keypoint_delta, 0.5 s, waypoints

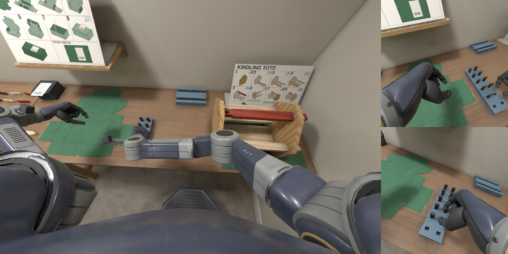R -271 636 288, -36 93 1, 5 0 100, 8, tips 15 31 124, 15 63 125, 6 44 74, -10 40 66, -21 39 59. L -487 533 346, 50 87 -3, -6 0 -100, 9, tips 15 -30 125, 15 -63 126, 6 -44 75, -10 -40 66, -22 -39 60. Base. Head 4 60. Camera 1604, 0 87 50, 100 0 0

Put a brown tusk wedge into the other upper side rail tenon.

R475545504498500507498499498t500501500i500500500m500500499r500500499l500500500 L501500500499500496500500505t500500500i500500500m500500500r500500500l500500500 B500500500 E499500
